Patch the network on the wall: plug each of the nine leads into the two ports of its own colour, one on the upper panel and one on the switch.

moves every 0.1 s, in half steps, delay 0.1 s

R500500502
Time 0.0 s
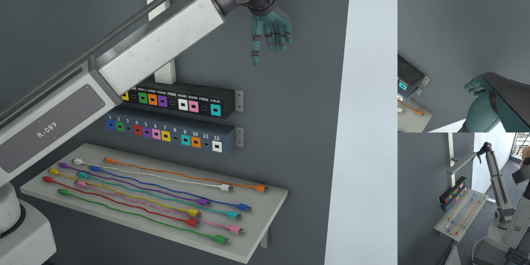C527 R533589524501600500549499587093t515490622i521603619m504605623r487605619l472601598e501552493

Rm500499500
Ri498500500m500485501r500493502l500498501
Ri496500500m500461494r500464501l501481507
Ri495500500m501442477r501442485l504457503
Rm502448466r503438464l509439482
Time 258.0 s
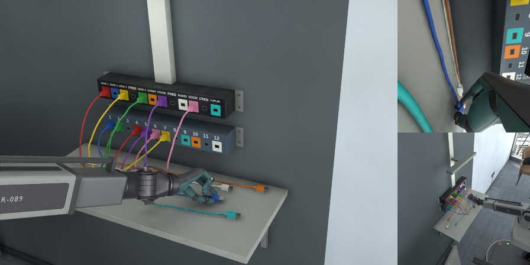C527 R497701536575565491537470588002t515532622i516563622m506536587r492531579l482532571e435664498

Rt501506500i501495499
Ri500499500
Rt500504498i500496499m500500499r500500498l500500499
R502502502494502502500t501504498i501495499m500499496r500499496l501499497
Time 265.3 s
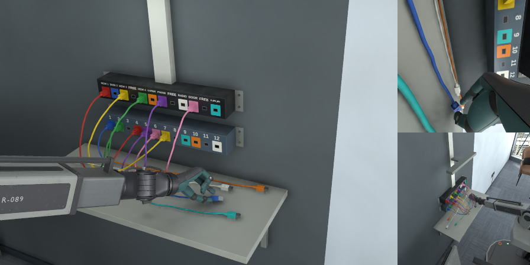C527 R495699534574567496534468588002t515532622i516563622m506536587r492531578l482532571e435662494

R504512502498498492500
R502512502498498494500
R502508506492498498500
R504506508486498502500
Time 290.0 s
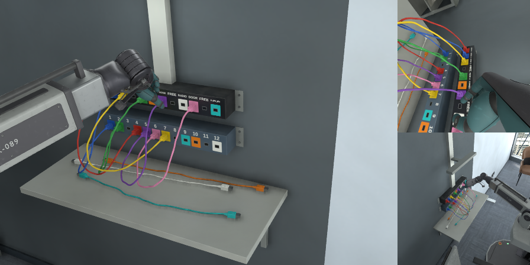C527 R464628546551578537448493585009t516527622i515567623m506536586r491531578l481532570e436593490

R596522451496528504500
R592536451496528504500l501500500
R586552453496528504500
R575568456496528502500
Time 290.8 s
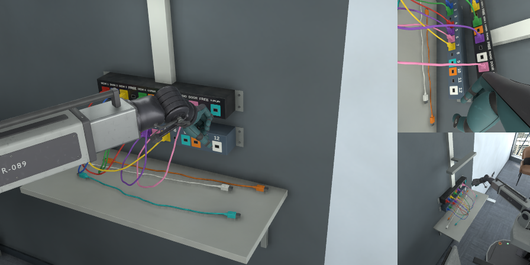C527 R496651526556582513485495599009t516527622i515567623m506536587r491532579l482533570e454609480

R535602475494524502500
R533604477494524500500
R533606477496526500500
R533604475496526500500
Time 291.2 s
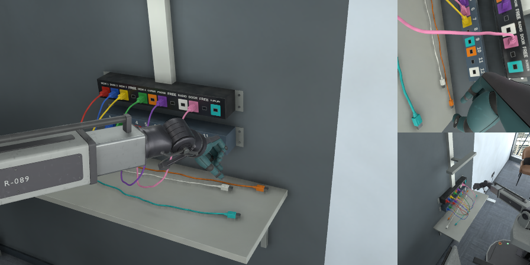C527 R504673520556583500503497600009t516527622i515567623m506536587r491532579l482533570e457625479

R531596477496524500500
R525578483496518500500
R518554489496512500500
R512528494498508500500
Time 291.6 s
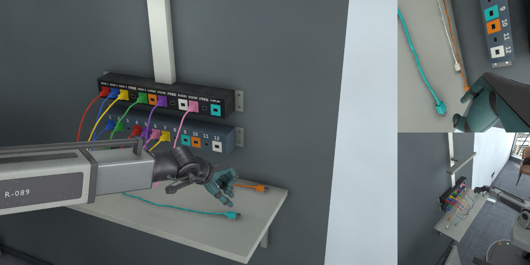C527 R510691515555583490518500598009t516527622i515567623m506536587r491532579l482533570e459641480

R504510498
hold
hold
hold
hold
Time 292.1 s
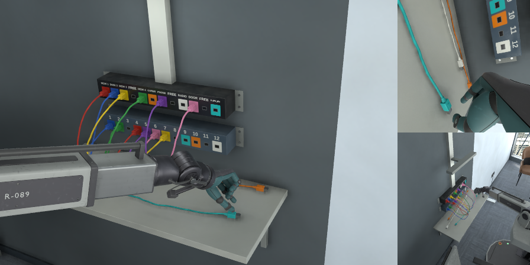C527 R511693515555583489520500598009t516527622i515567623m506536587r491532579l482533570e460644480

R498504502498502494500
R496506504496504488500
R492508504494506486500
R492510504495506484500
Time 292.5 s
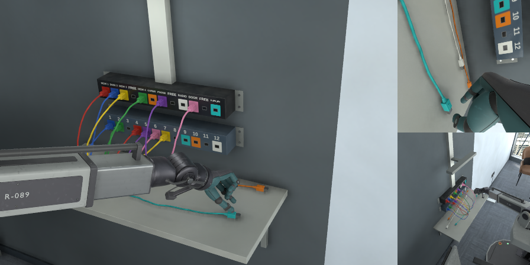C527 R510694515559580486522500597009t516527622i515567623m506536587r491532579l482533570e458645481

R494508504497506484500
R496506504496504486500
R496508504496504490500
R496508502496504490500
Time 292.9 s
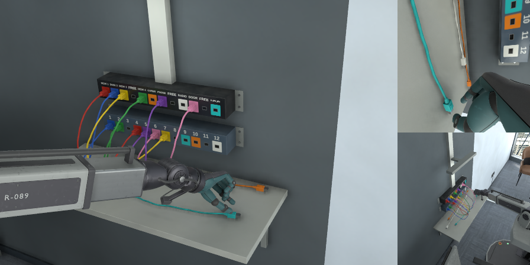C527 R509695515566572482526501597009t516527622i515567623m506536587r491532579l482533570e452649483

R496506502498504490500
R496506502498502492500
R498508502498502492500
R498508502496504492500
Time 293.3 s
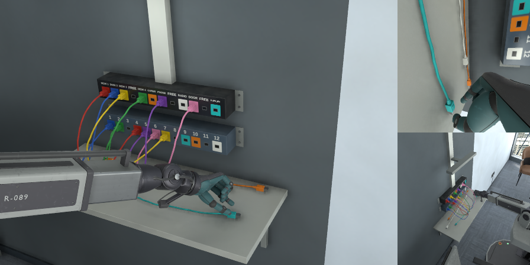C527 R508696515570568479528500596009t516527622i515567623m506536587r491532579l482533570e449651485

R498508502498504492500
R498508502498502494500
R498514502498502496500
R498518502
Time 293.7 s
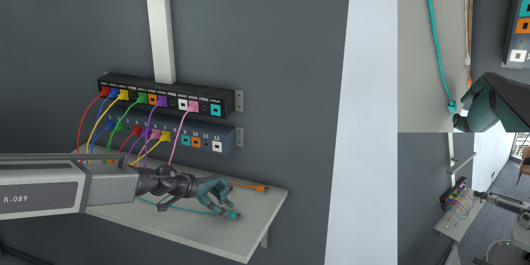C527 R508698516573564477530500595009t516527622i515567623m506536587r491532579l482533570e447654486

R500520502500500498500
R500520502
R500514500
hold
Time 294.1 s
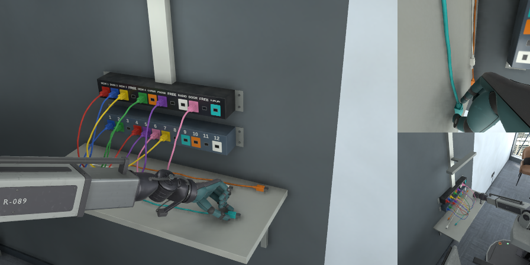C527 R508702516574563476531500595009t516527622i515567623m506536587r491532579l482533570e446658486

hold
Rt499502500i500497500
Rt499505500i500494499
Rt500505500i501494499
Rt500505500
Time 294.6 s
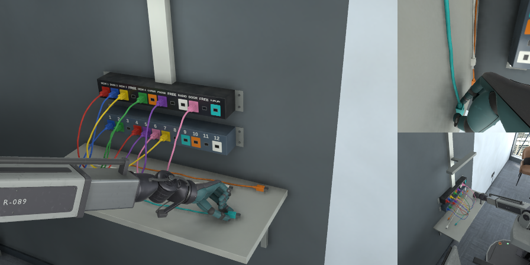C527 R507702516574563476531500595005t515530622i516564622m506536587r491532579l482533570e446659486

Rt500505500i500501500
Rt500505500
Rt500500499
Ri500501500
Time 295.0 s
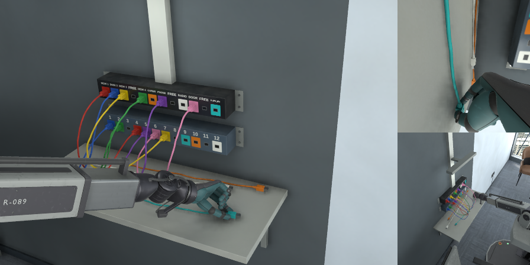C527 R507702516574563476531500595000t515535622i516564622m506536587r491532579l482533570e446659486

Rt501508497i500498500m500500499r500499498l501500499
Rt502517494i502489497m500498496r501499496l501499497
Rt503523491i503482495l502499496
Rt502519492i503481494m500498496r500499496l502499496
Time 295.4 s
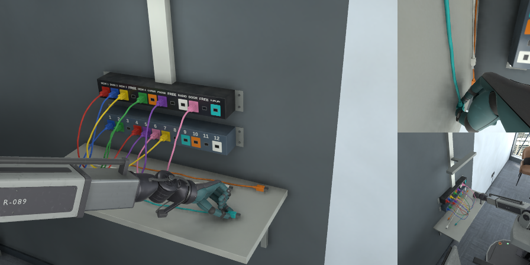C527 R507702516574563476531500595000t515539621i516564622m506535585r491531577l482532568e446659486

Ri503481494m500498496r500499496l502500496
Rt502517492m500498496r500499496l501499496
Rm500498496r500499496l501499496
R500498500t503521490i503477492m501499496r500499496l501499496
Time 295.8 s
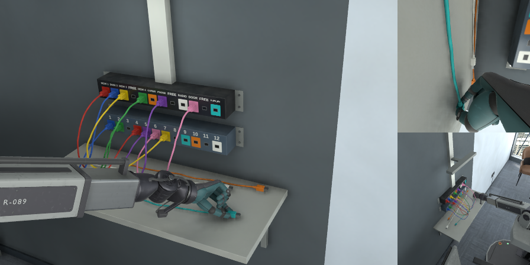C527 R507702516574563476531500595000t515539621i517563622m506533581r492530572l483531563e446659486

R500488498498494504500t504528484i504468487m501499496r500499496
R498476496498486506500t505529483i504467486m501499496r500499496l500500497
R496472496498480508500t505529483m500499496r500499496
R496476498498476508500t506529483m500499496r500500496
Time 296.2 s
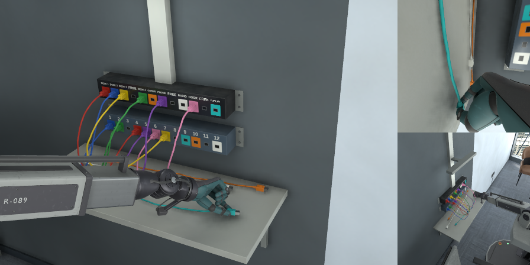C527 R507699515574565480525502597000t515540620i517563622m507533577r492528568l484530559e447656484

R494478502500472508500m500499496r500500496l500501499
R494474508500468508500m500499496
R494470514502462508500
R493466522504460506500
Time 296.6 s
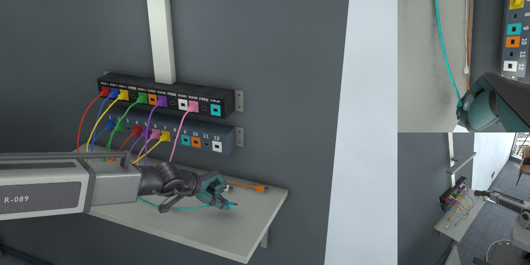C527 R505694516572569494504504600000t515540620i516563622m507532573r492528565l483531557e450649479

R493462528504460504500m500501498r500501498
R495460534504460502500
R495460538506460502500
R493466540506460502500
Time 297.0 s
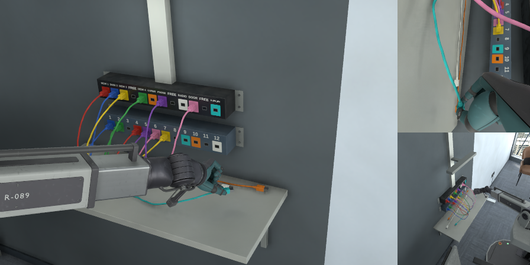C527 R504686523569570517476501597000t515540620i516563622m507532571r492529564l483531557e457643476

R493472542506462502500
R493480542508462504500
R489488542508462504500
R483496539506460504500
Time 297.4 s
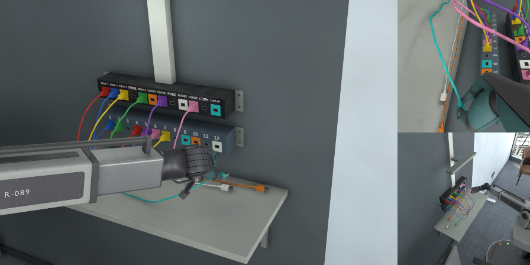C527 R502680532561570538450496587000t515540620i516563622m507533571r492529564l483531557e465639478

R475500541504460502500
R463502543504460502500
R446500546504462500500
R428492548502462496500
